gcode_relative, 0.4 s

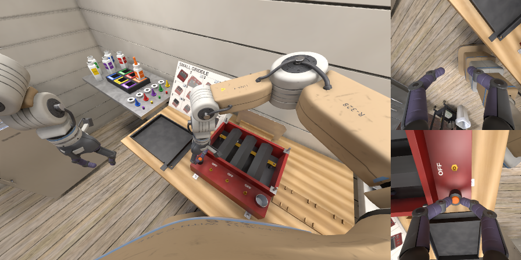R 356 -74 939, 0 0 -100, -60 80 0, 14, tips 0 -15 144, 0 16 145. L 330 270 1051, 0 0 -100, -1 -100 0, 45, tips 0 31 146, 0 -30 147. Base. Camera 92 -10 1462, 63 -10 -77, -15 -99 0

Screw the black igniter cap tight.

T1 G91 G1 X-0.3 Y0.6 Z-0.1 A0.0 B0.3 C-23.9 S0.0
T2 G91 G1 X0.0 Y0.0 Z0.0 A0.0 B0.0 C0.0 S45.5
